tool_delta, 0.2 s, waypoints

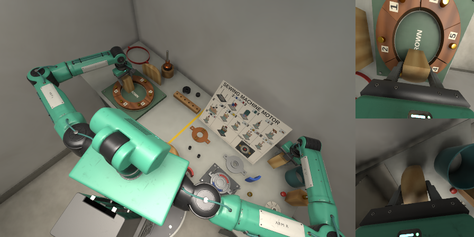R 608 929 266, 0 100 0, 54 0 -84, 59. L -295 910 760, 0 100 0, -70 0 -71, 65. Base. Camera 1015, 4 88 47, 100 -4 0

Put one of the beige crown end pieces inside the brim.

R500500500500500500468 L500500500500500500504 B500500500
